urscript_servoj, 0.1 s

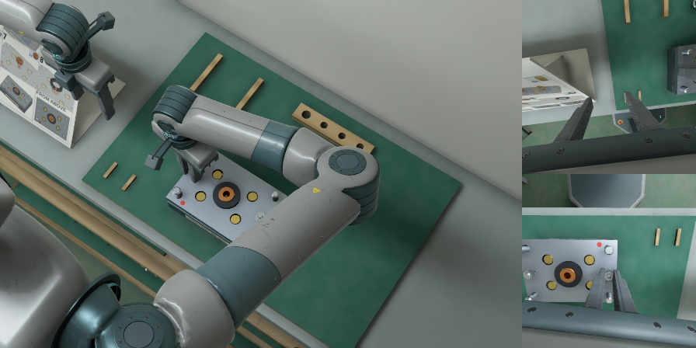R joints 74 14 -103 108 69 -79 -74, 464 17 83, -1 0 -100, 15 99 0, 16. L joints 80 52 -98 130 -105 83 -100, 447 236 174, 0 0 -100, 0 -100 0, 68. Torso joints 830. Base. Camera -10 -527 1658, 32 25 -92, 57 -82 -3
servoj([1.2849, 0.2471, -1.7991, 1.8837, 1.2117, -1.3825, -1.2901]) # right
rq_move(223) # right
servoj([1.3902, 0.9036, -1.7040, 2.2774, -1.8388, 1.4423, -1.7424]) # left
rq_move(119) # left
set_torso([0.830])
set_base([0.000, 0.000, 0.0000])

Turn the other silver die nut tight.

servoj([1.2120, 0.2601, -1.7105, 1.8832, 1.1697, -1.4615, -0.6697]) # right
rq_move(239) # right
set_base([0.000, 0.000, 0.0003])
